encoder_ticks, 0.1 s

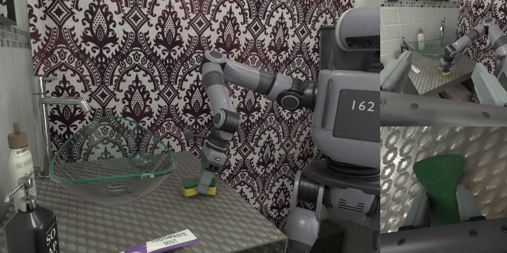R joints -31 112 7 119 -106 62 103, 375 -460 26, 17 -29 -94, -84 -54 2, 39. L joints 61 26 -8 131 -84 73 4, 318 69 422, 17 -98 -7, -98 -16 -11, 94. Torso joints 302. Camera 1082 -199 400, -89 -38 -25, -40 92 3
1697,3327,2127,3403,838,2757,3225,39,2741,2343,1954,3537,1090,2878,2093,94,302

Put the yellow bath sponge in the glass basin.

1754,3341,2142,3407,899,2798,3192,38,2741,2343,1955,3537,1091,2877,2092,94,302
